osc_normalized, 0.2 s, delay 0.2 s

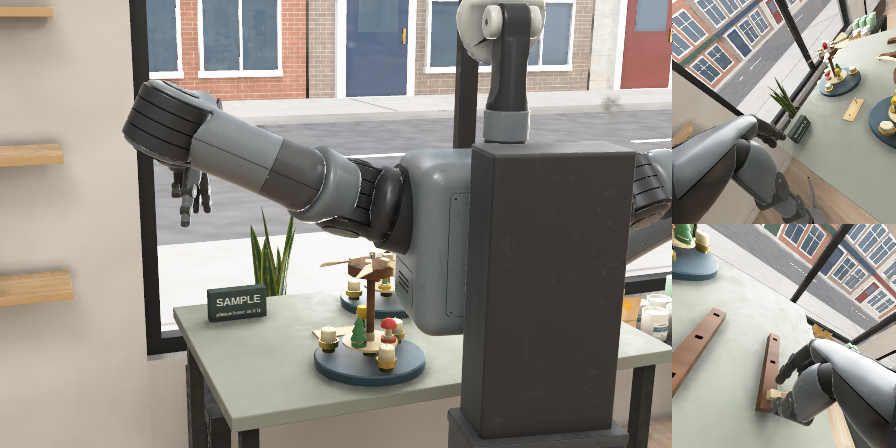R 554 -366 50, -1 4 -100, 98 -17 -2, 8, tips 16 29 123, 25 63 125, 6 44 75, -13 40 66. L 458 439 312, 0 -1 -100, -96 27 0, 96, tips 17 10 123, 29 -103 124, 6 -103 124, -13 -40 66. Base. Camera -1096 447 670, 96 -17 -24, -17 -98 1

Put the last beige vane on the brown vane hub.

[0.001, -0.003, -0.012, 0.000, 0.000, 0.000, 1.00, 0.000, 0.013, 0.000, -0.002, -0.029, -0.005, 0.000, 0.000, 0.000, 0.000, 0.000, 0.000, 0.000, 0.000, 0.000, 0.000, 0.000, 0.000, -1.00, 0.000, 0.000, 0.000, 0.000, 0.000, 0.000, 0.000, 0.000, 0.000, 0.000, 0.000, 0.000, 0.000, 0.000, 0.000]
